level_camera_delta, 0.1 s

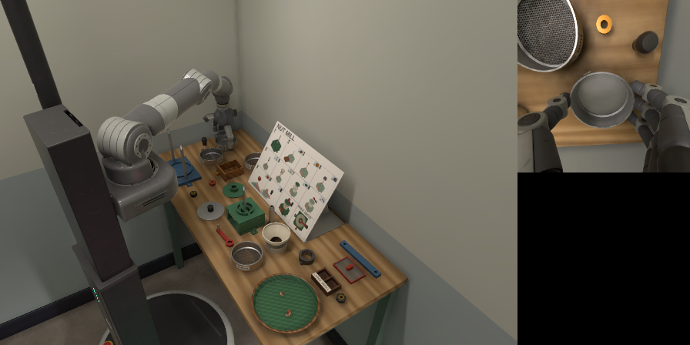R -178 1025 1637, 0 100 0, -39 0 92, 104, tips 0 -67 176, 30 54 178, 0 60 178, -30 53 178. Camera 1863, -1 60 80, 100 1 0

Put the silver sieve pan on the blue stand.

R500489500500500500485t500515500i500493500m500487500r500492500
